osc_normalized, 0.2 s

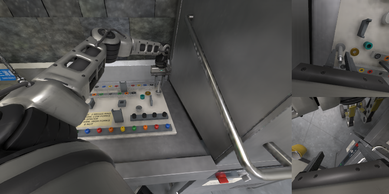R 210 -280 297, 0 0 -100, 0 100 0, 110. L 574 338 96, 1 0 -100, -70 72 -1, 28. Base. Head 40 38. Camera 106 56 417, 60 51 -62, 64 -77 0

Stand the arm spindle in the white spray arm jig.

[0.000, 0.000, 0.000, 0.000, 0.000, 0.000, -1.00, -0.001, 0.002, 0.003, 0.000, 0.000, 0.000, 0.99, 0.000, 0.000, 0.000, 0.000, 0.000]
